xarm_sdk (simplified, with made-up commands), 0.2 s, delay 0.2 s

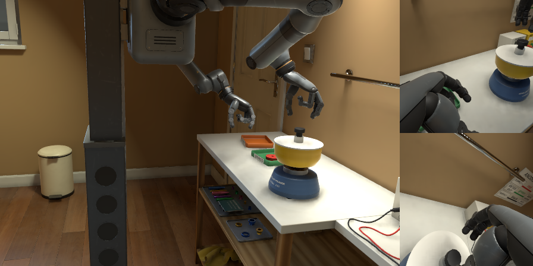R 499 -59 1028, 0 0 -100, 85 -53 0, 55, tips 17 12 123, 27 83 124, 6 83 124, -13 40 67. L 390 195 927, -16 -53 -84, -98 17 8, 33, tips 17 -12 124, 27 -81 125, 6 -44 75, -13 -40 67. Base. Camera -82 -1092 1248, 23 94 -25, 97 -22 3
right.set_servo_cartesian([498.5, -58.9, 1027.7, 180.0, -0.3, 58.2])
right.set_gripper_position(483)
right.move_thumb(17.0, 11.6, 123.2)
right.move_index(26.8, 82.6, 124.4)
right.move_middle(5.6, 82.6, 124.1)
right.move_ring(-13.1, 40.0, 66.7)
left.set_servo_cartesian([390.4, 195.3, 926.8, 174.8, -33.0, -96.9])
left.set_gripper_position(295)
left.move_thumb(16.9, -12.4, 123.8)
left.move_index(26.6, -80.6, 125.0)
left.move_middle(5.6, -43.9, 75.4)
left.move_ring(-13.1, -40.3, 67.1)
base.move(0.0, 0.0, 0.0)

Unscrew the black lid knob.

right.set_servo_cartesian([497.8, -61.1, 1025.3, 179.9, -0.3, 58.2])
right.set_gripper_position(475)
right.move_thumb(17.0, 13.5, 123.2)
right.move_index(26.7, 81.2, 124.4)
right.move_middle(5.6, 81.7, 124.1)
right.move_ring(-13.1, 40.0, 66.0)
left.set_servo_cartesian([390.7, 194.9, 926.8, 175.1, -32.5, -97.0])
left.move_thumb(16.9, -12.1, 123.8)
left.move_index(26.2, -80.2, 125.0)
left.move_middle(5.6, -43.2, 74.9)
left.move_ring(-12.9, -40.3, 67.0)
